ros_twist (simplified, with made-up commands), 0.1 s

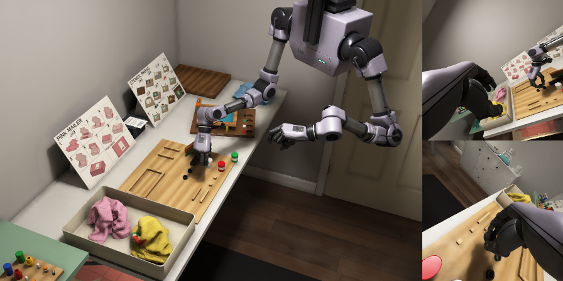R 509 -187 121, 1 0 -100, 71 70 1, 22, tips 15 28 124, 22 66 125, 5 64 125, -12 43 56, -28 40 51. L 434 181 411, 34 -41 -84, -54 65 -54, 40, tips 15 -19 124, 23 -74 126, 5 -74 125, -11 -40 66, -27 -38 59. Base. Camera 1491 1156 1450, -49 -65 -59, -80 60 1

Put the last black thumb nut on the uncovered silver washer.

right_twist: {linear: {x: -0.002, y: -0.003, z: 0.057}, angular: {x: 0.00, y: 0.00, z: 0.00}}
right_gripper: {position: 0.007}
right_thumb: {thumb_x: 0.000, thumb_y: 0.000, thumb_z: 0.000}
right_index: {index_x: 0.000, index_y: 0.000, index_z: 0.000}
right_middle: {middle_x: 0.000, middle_y: 0.000, middle_z: 0.000}
right_ring: {ring_x: 0.000, ring_y: 0.000, ring_z: 0.000}
right_little: {little_x: 0.000, little_y: 0.000, little_z: 0.000}
left_twist: {linear: {x: 0.000, y: 0.000, z: 0.000}, angular: {x: 0.00, y: 0.00, z: 0.00}}
left_gripper: {position: 0.040}
left_thumb: {thumb_x: 0.000, thumb_y: 0.000, thumb_z: 0.000}
left_index: {index_x: 0.000, index_y: 0.000, index_z: 0.000}
left_middle: {middle_x: 0.000, middle_y: 0.000, middle_z: 0.000}
left_ring: {ring_x: 0.000, ring_y: 0.000, ring_z: 0.000}
left_little: {little_x: 0.000, little_y: 0.000, little_z: 0.000}
cmd_vel: {linear: {x: 0.000, y: 0.000}, angular: {z: 0.00}}
